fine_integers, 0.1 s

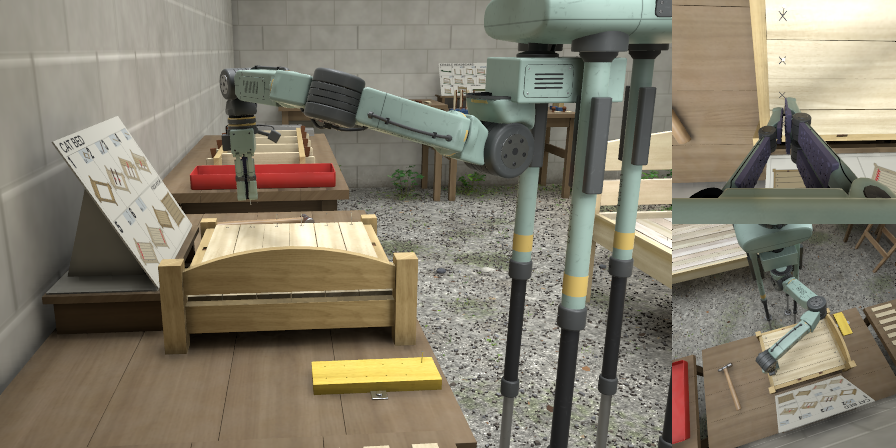R 739 -206 170, -4 4 -100, 0 100 4, 2. Base. Camera 645 1261 489, -7 -96 -26, -100 8 -1
73920,-20593,17047,18,-31059,-550,162,0,0,0

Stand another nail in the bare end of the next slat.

73912,-20493,16247,17,-31055,-545,1,2,2,0
